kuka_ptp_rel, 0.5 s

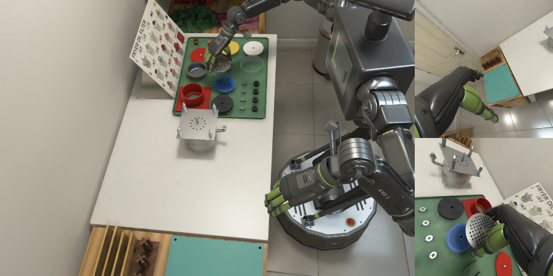R joints 37 70 -46 99 79 -48 -9, 485 -349 893, 1 1 -100, 87 50 1, 94, tips 15 -5 124, 21 104 125, 4 103 125, -12 98 122, -28 98 105. L joints 6 85 43 106 89 -103 13, 347 477 1218, 0 0 -100, -100 0 0, 96, tips 15 12 123, 21 -106 124, 4 -106 125, -13 -107 122, -28 -104 102. Torso joints 446. Base. Camera 501 878 2087, 4 -57 -82, -99 6 -9

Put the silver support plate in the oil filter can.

R: PTP_REL {A1 12.13, A2 -20.24, A3 -3.50, A4 0.39, A5 -17.84, A6 -15.13, A7 18.09}
R: GRIP(78.5)
L: PTP_REL {A1 0.04, A2 -0.07, A3 0.08, A4 0.04, A5 -0.03, A6 -0.11, A7 -0.01}
